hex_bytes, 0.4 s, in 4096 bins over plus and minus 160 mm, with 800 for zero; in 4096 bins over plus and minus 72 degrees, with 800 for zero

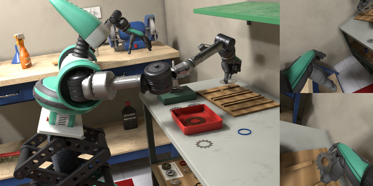R 345 438 1329, 0 100 1, 46 -1 89, 40, tips 15 9 116, 15 84 115, 6 45 63, -10 42 56, -22 42 51. L -40 331 1697, 0 100 -1, -97 0 -23, 96, tips 15 12 123, 21 -106 124, 4 -106 125, -13 -107 122, -28 -104 102. Base. Camera 1315, -4 32 95, 99 12 0

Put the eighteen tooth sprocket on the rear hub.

8E238778980180976EBE7800800800800800800800800800800800800800800800800800800800800800000800800800800800800800800800800800800800800800800800800
